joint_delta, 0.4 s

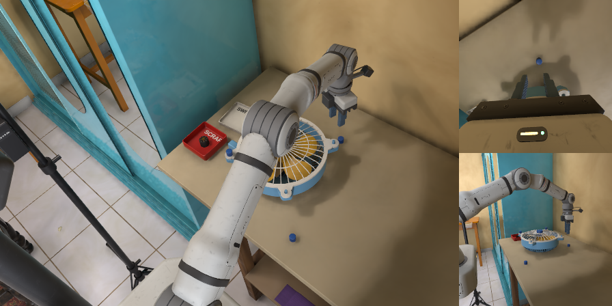R joints -11 60 53 0 67 31, 766 143 109, 0 1 -100, -34 -94 -1, 33. Torso joints 521. Camera 20 -334 1095, 36 51 -78, 68 -72 -16

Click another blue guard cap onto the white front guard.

R512541498498459489500
